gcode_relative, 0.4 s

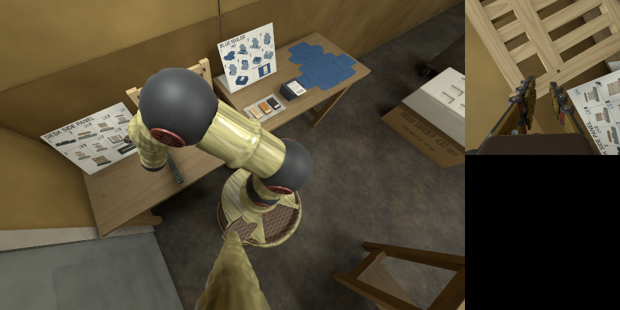R 620 170 358, 93 -29 -22, -6 47 -88, 24. Base. Camera 18 156 956, 30 -25 -92, -63 -77 0

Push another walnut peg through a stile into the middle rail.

G91 G1 X-41.5 Y20.5 Z-78.6 A1.7 B24.7 C-16.4 S24.4
